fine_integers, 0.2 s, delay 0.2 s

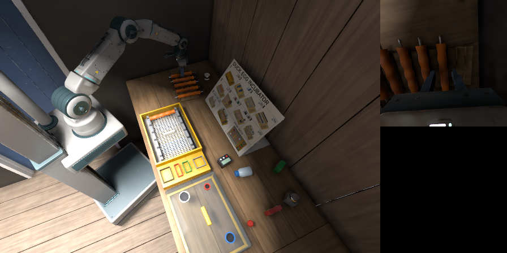R 712 20 43, 0 1 -100, 51 86 1, 39. Base. Camera 24 -708 881, 40 38 -83, 69 -73 0
71203,1993,4254,8309,30287,86,3946,0,0,0

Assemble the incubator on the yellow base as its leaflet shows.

71212,1970,2642,8307,30280,93,3946,1,-1,1
